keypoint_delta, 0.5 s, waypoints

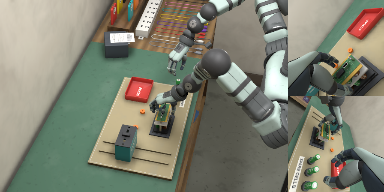R 164 1237 1558, 0 100 0, -75 1 -66, 34, tips 12 16 104, 20 63 105, 5 62 105, -8 34 55. L 102 1291 1370, -2 100 1, 97 2 -22, 62, tips 12 -1 105, 20 -77 106, 5 -76 105, -9 -34 55. Base. Camera 2236, 1 66 75, 100 -2 0

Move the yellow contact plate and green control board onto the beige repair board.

R500500500504501503497501497t500500500i500499500m500500500r500500500 L500507500489499503509500498t500491500i500505500m500505500r500500499 B500500500
